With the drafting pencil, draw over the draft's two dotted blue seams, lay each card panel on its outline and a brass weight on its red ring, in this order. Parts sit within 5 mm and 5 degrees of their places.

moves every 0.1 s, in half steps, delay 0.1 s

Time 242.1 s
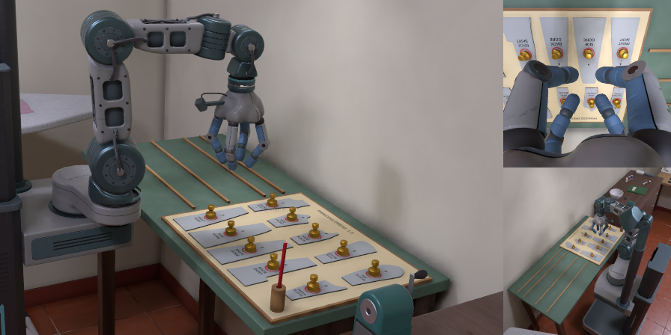C521 R501644638500600501526500597040t500471658i529500658m500530657r471500657e432575618

R544500420
R536500436
R526502455
R518502470
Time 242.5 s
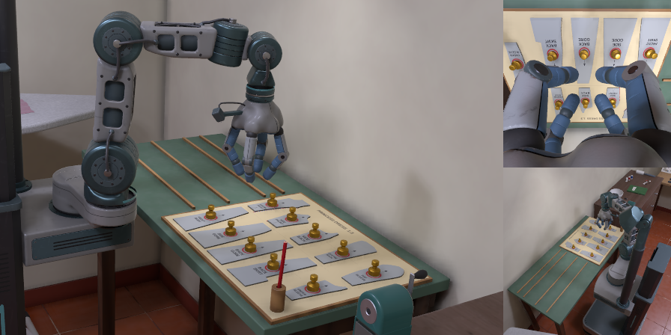C521 R510643623499600501526500597040t500471658i529500658m500530657r471500657e438575618

R509500486
hold
hold
hold
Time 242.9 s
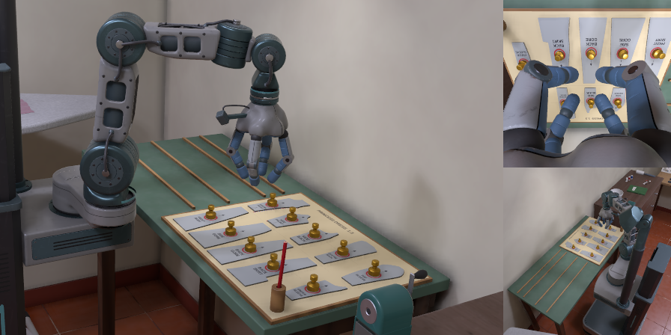C521 R512644620500600500526500596040t500471658i529500658m500530657r471500657e440576618

hold
R500500500
hold
hold
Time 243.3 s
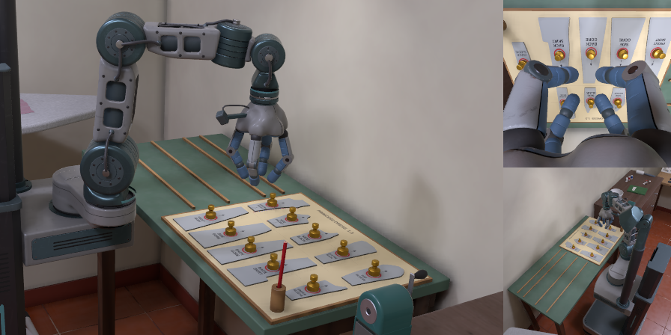C521 R512644620500600500526500596040t500471658i529500658m500530657r471500657e440575618

hold
hold
hold
hold
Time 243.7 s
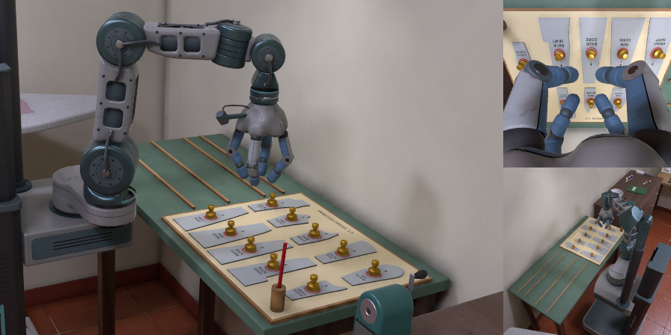C521 R512644620500600500526500596040t500471658i529500658m500530657r471500657e440575618

done
